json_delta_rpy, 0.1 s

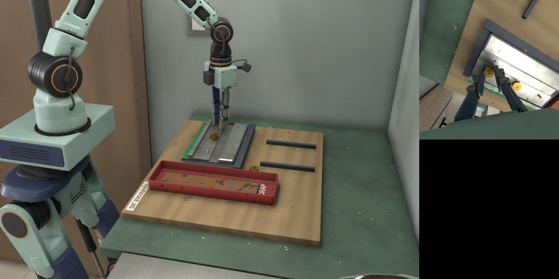R 405 271 75, 0 1 -100, 71 -71 -1, 25. Base. Camera 715 -981 644, -24 86 -44, 96 26 0

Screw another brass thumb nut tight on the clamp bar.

{"arm": {"grip": 0.29}}
